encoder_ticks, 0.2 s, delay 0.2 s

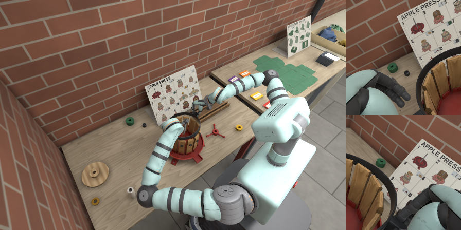R joints 98 66 -87 116 80 -59 99, 525 -106 216, -5 26 -96, 99 11 -2, 7, tips 13 23 105, 19 43 106, 4 43 104. L joints 64 50 -34 118 94 -112 112, 505 116 249, -9 -31 -95, -99 -6 12, 28, tips 12 -19 104, 18 -60 106, 4 -59 105. Torso joints 220. Base. Camera 79 527 1092, 46 -46 -76, -68 -73 3
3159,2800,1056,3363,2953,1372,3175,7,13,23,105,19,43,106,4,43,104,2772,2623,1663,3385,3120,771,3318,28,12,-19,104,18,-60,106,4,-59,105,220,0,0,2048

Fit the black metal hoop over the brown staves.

3157,2801,1056,3363,2949,1374,3176,0,13,38,101,17,34,102,4,39,102,2709,2592,1668,3357,3085,800,3274,22,13,-21,105,18,-57,105,4,-57,105,220,0,0,2048
